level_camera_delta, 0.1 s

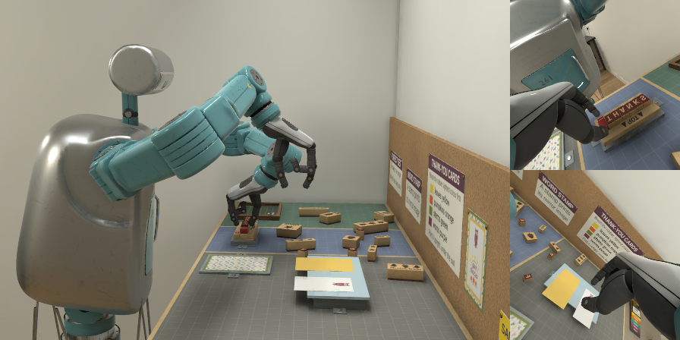R 84 211 1164, 0 100 0, 99 0 -11, 17, tips 15 24 124, 16 69 126, 6 44 74. L -31 364 1436, 2 96 28, 100 1 -10, 14, tips 15 -26 125, 15 -65 126, 7 -45 63. Base. Camera 1276, 0 16 99, 100 0 0

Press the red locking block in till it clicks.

R500500501500500500501t500500500i500500500m500500500 L501486497486491500490t500493500i501508500m499501511
